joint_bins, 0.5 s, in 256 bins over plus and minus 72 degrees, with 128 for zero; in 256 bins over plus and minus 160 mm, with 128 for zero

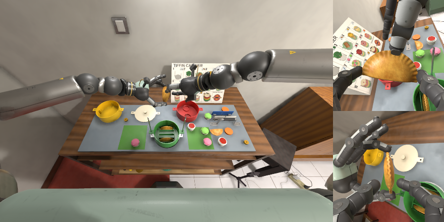R joints 118 50 -117 128 -27 -5 -111, 526 -24 334, 40 67 -63, 29 -74 -60, 25, tips 0 -22 145, 23 101 131, 0 20 146, -23 103 129. L joints 83 56 -91 116 -22 10 142, 545 15 304, 25 -87 -42, -92 -7 -39, 81, tips 0 52 145, 23 -88 139, 0 -47 146, -23 -89 140. Torso joints 800. Base. Head 0 52. Camera 130 0 699, 61 0 -79, 0 -100 0

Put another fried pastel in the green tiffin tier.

126 126 128 126 129 127 127 48 128 129 128 128 127 129 128 127 128 128 128 128 128 128 128 128 128 128 128 134 128 128 128 128 128 128 128 128 128 128 128 128 128 128 128 128 128 128
